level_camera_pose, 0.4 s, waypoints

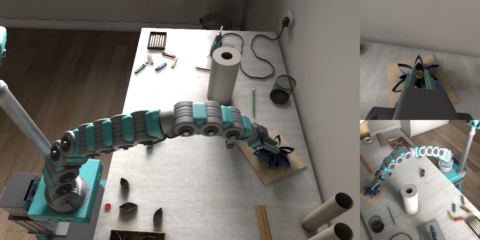R 337 803 471, 77 63 1, 2 0 -100, 21. Camera 895, 0 81 59, 100 0 0
R584701368577563501502500400021

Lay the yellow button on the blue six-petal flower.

R585704368577563501502500400019
